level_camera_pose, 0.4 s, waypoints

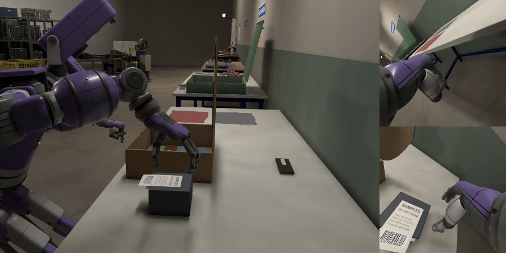R -35 298 767, -1 100 0, 98 1 -19, 74, tips 15 2 124, 21 91 126, 4 91 125, -13 91 121. L -346 499 1611, 19 97 16, -73 25 -63, 0, tips 21 -44 80, 18 -48 125, 6 -44 75, -10 -40 66. Base. Camera 1251, 0 25 97, 100 -1 0
R491574442499600500598501481074t500500500i500500500m500500500r500500500 L414625653519597516427525437000t500500500i500500500m500500500r500500500 B500500500

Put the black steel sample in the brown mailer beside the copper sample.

R504578431500600500598500481074t500499500 L413625653520597516426525437000m501500500
